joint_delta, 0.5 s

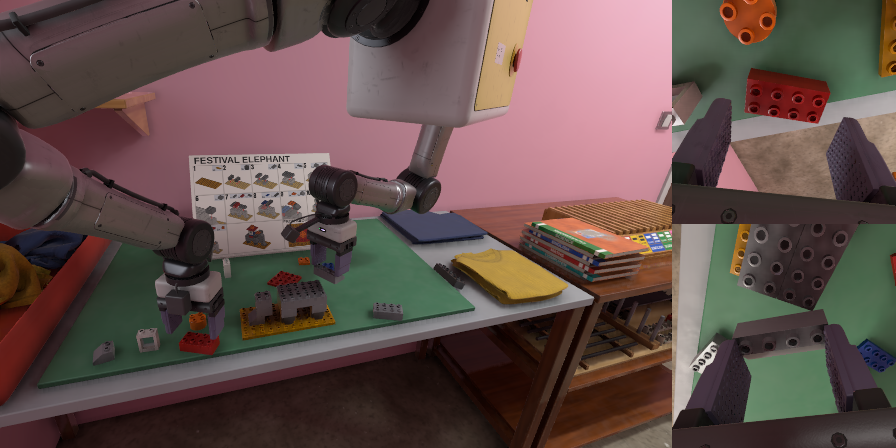R joints 10 9 -77 115 12 -108 -2, 166 52 127, 0 0 -100, 99 -12 0, 56. L joints 50 59 -110 113 41 -54 12, 286 307 69, 0 0 -100, -89 -46 0, 72. Torso joints 520. Base. Camera -194 586 486, 51 -77 -38, -83 -56 4

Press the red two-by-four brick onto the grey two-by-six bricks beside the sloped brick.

R434432572448416490693491 B500500500
